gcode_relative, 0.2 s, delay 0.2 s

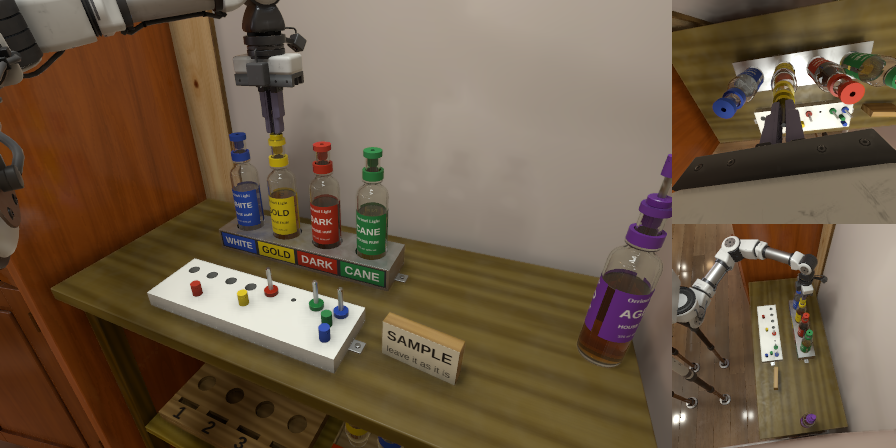R 766 103 275, 1 0 -100, 9 -100 0, 7. Base. Camera 176 -319 457, 78 40 -48, 44 -90 -4

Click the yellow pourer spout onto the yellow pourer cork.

G91 G1 X0.2 Y-0.2 Z5.0 A0.0 B0.0 C0.0 S0.0
